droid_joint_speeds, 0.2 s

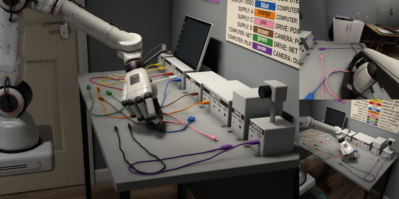R joints 12 1 120 -69 66 120, 531 -259 827, 39 -15 -91, -41 -91 -2, 0, tips 25 57 154, 28 84 155, 9 64 89, -15 61 80, -31 59 72. Torso joints 290. Base. Camera 186 -1503 1327, 23 92 -31, 97 -24 -1

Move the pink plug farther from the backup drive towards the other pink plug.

[0.29, -0.29, 0.27, 0.20, -0.75, -0.49, 1.00, 0.000, 0.000, 0.000, 0.000, 0.000, 0.000, 0.000, 0.000, 0.000, 0.000, 0.000, 0.000, 0.000, 0.000, 0.000, 0.000, 0.000, 0.000, 0.00]
